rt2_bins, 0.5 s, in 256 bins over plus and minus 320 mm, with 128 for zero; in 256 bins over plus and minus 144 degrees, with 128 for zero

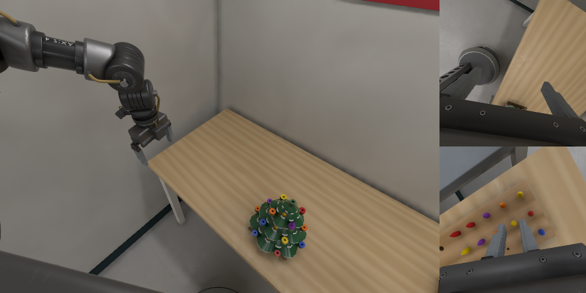R 156 -661 69, -26 -22 -94, -65 76 0, 25. L 501 300 338, 0 0 -100, 94 -34 0, 110. Base. Camera 128 16 814, 66 13 -74, 19 -98 0

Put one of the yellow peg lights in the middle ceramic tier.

0 128 128 115 128 128 128 234 128 128 128 128 128 128 0 128 128 128
